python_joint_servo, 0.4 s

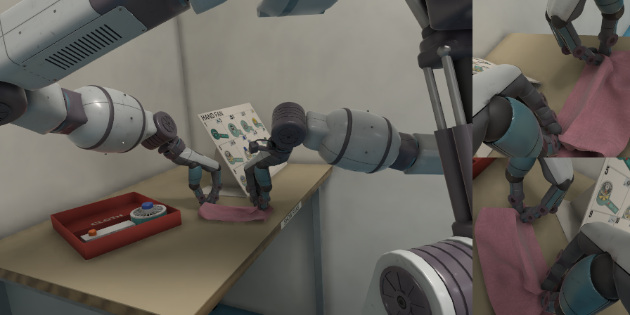R joints 41 18 -70 119 -2 -90 59, 455 137 26, 1 0 -100, 97 25 1, 0, tips 22 50 152, 30 69 154, 6 67 154. L joints 55 67 -66 108 89 -42 -43, 548 274 26, 1 0 -100, -36 93 -1, 0, tips 20 -50 152, 30 -68 154, 6 -68 153. Torso joints 524. Base. Camera -432 378 358, 96 -20 -21, -22 -97 -8
right.servo_j([0.722, 0.319, -1.223, 2.082, -0.033, -1.572, 1.026])
right.gripper.move(0.000)
right.move_thumb(0.022, 0.050, 0.152)
right.move_index(0.030, 0.069, 0.154)
right.move_middle(0.006, 0.067, 0.154)
left.servo_j([0.954, 1.163, -1.148, 1.877, 1.560, -0.734, -0.750])
left.gripper.move(0.000)
left.move_thumb(0.020, -0.050, 0.152)
left.move_index(0.030, -0.068, 0.154)
left.move_middle(0.006, -0.068, 0.153)
torso.move(0.524)
base.move(0.000, 0.000, 0.000)

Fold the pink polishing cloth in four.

right.gripper.move(0.032)
right.move_thumb(0.021, 0.032, 0.154)
right.move_index(0.030, 0.084, 0.155)
right.move_middle(0.006, 0.084, 0.154)
left.gripper.move(0.032)
left.move_thumb(0.022, -0.031, 0.153)
left.move_index(0.030, -0.084, 0.155)
left.move_middle(0.006, -0.085, 0.154)
